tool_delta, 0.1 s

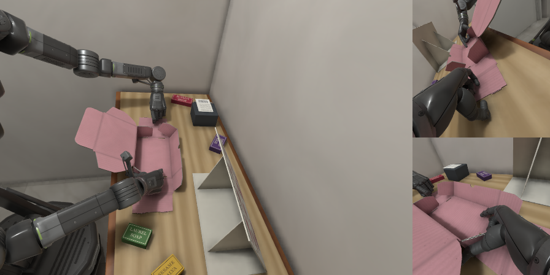R -94 693 536, -33 72 61, 90 5 43, 78, tips 35 -21 114, 23 101 126, 6 44 74, -10 41 66, -20 39 59. L -131 705 887, 2 99 -10, -21 11 97, 24, tips 17 -20 106, 16 -74 108, 6 -44 74, -10 -40 66, -21 -39 60. Base. Camera 716, 12 65 75, 98 -19 0

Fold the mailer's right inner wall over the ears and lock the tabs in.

R492496516505499504485t501505502i494500500m500500500r501499500l500500501 L500495504500500500499t500500500i500500500m500500501r500501500l501500500 B500500500
